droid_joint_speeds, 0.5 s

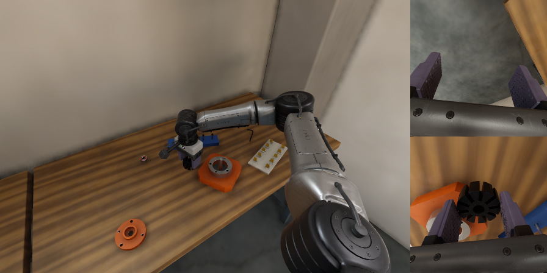R joints 101 92 -114 106 -94 78 -51, 373 -564 965, 0 0 -100, 91 -42 0, 55. L joints 101 27 -86 97 101 -98 71, 517 82 1158, 0 0 -100, 0 -100 0, 94. Torso joints 358. Base. Head -75 40. Camera 182 -82 1517, 20 -74 -65, -97 -26 0

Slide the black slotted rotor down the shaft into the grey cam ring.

[0.22, 0.56, 0.13, 0.25, -0.09, 0.37, 0.36, 0.52, 0.00, 0.00, 0.00, 0.00, 0.00, 0.00, 0.00, 0.00, 0.001, 0.000, 0.000, 0.000, 0.00, 0.00]
